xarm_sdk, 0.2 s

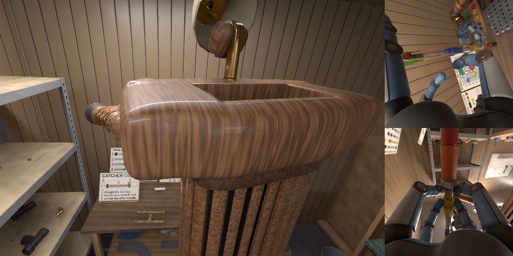R 588 -235 350, -3 100 1, -71 -2 70, 34, tips 0 -25 178, 24 1 178, 1 29 178, -30 -1 178. L 549 -155 650, 41 -65 -64, -89 -13 -44, 30, tips 0 25 163, 143 0 160, 0 -25 163, -146 0 157. Base. Camera -453 298 1127, 86 -33 -39, -33 -94 5
right.set_servo_cartesian([587.5, -235.5, 350.1, 89.3, 45.4, -179.1])
right.set_gripper_position(150)
right.move_thumb(0.0, -24.6, 178.0)
right.move_index(24.1, 0.8, 177.9)
right.move_middle(0.6, 29.4, 177.8)
right.move_ring(-29.9, -0.6, 177.7)
left.set_servo_cartesian([549.0, -154.8, 649.8, -145.6, -38.9, -105.2])
left.set_gripper_position(131)
left.move_thumb(0.0, 25.1, 162.6)
left.move_index(143.4, -0.3, 160.0)
left.move_middle(0.0, -24.6, 163.0)
left.move_ring(-146.1, 0.0, 157.4)
base.move(0.0, 0.0, 0.0)

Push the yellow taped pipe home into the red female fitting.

right.set_servo_cartesian([587.5, -235.7, 350.2, 89.3, 45.3, -179.1])
right.set_gripper_position(84)
right.move_thumb(1.0, -15.8, 173.1)
right.move_index(11.4, -6.7, 171.1)
right.move_middle(-5.9, 22.7, 175.2)
right.move_ring(-22.4, 4.5, 174.4)
left.set_servo_cartesian([548.9, -154.7, 649.8, -145.6, -38.9, -105.2])
left.move_thumb(0.0, 25.0, 162.6)
left.move_index(146.7, -0.3, 156.7)
left.move_middle(-0.3, -24.5, 163.0)
left.move_ring(-145.9, 0.0, 157.2)
base.move(-0.1, -0.1, 0.0)
